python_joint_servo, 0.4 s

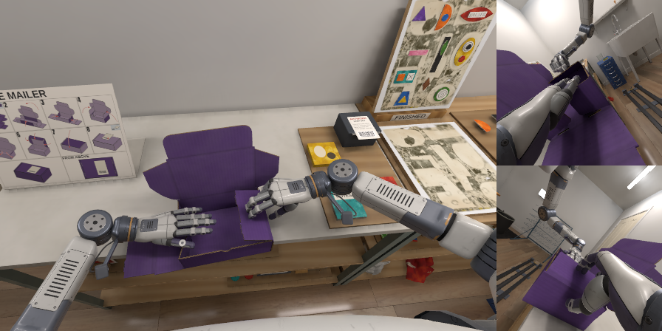R joints 28 48 -55 100 128 -53 -90, 399 -73 935, -6 60 -80, -8 79 61, 60, tips 15 9 124, 24 84 125, 6 85 125, -10 40 66, -22 39 59. L joints -3 31 -11 98 96 -75 -82, 374 139 857, -2 -50 -86, -8 86 -50, 30, tips 57 -104 74, 27 -144 97, 4 -154 102, -17 -143 101, -40 -122 86. Torso joints 797. Base. Head -6 52. Camera 123 -8 1501, 61 -6 -79, -10 -100 0
right.servo_j([0.485, 0.846, -0.952, 1.741, 2.238, -0.919, -1.571])
right.gripper.move(0.060)
right.move_thumb(0.015, 0.009, 0.124)
right.move_index(0.024, 0.084, 0.125)
right.move_middle(0.006, 0.085, 0.125)
right.move_ring(-0.010, 0.040, 0.066)
right.move_little(-0.022, 0.039, 0.059)
left.servo_j([-0.057, 0.534, -0.197, 1.707, 1.677, -1.303, -1.432])
left.gripper.move(0.030)
left.move_thumb(0.057, -0.104, 0.074)
left.move_index(0.027, -0.144, 0.097)
left.move_middle(0.004, -0.154, 0.102)
left.move_ring(-0.017, -0.143, 0.101)
left.move_little(-0.040, -0.122, 0.086)
torso.move(0.797)
base.move(0.000, 0.000, 0.000)
head.move(-0.099, 0.906)

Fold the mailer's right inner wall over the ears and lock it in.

right.servo_j([0.507, 0.835, -0.979, 1.733, 2.194, -0.910, -1.536])
right.gripper.move(0.036)
right.move_thumb(0.015, 0.015, 0.125)
right.move_index(0.024, 0.070, 0.125)
right.move_middle(0.006, 0.068, 0.125)
right.move_ring(-0.010, 0.041, 0.067)
right.move_little(-0.021, 0.039, 0.060)
left.servo_j([-0.053, 0.533, -0.212, 1.680, 1.685, -1.322, -1.392])
left.gripper.move(0.032)
left.move_thumb(0.058, -0.102, 0.077)
left.move_middle(0.004, -0.153, 0.102)
left.move_ring(-0.017, -0.145, 0.097)
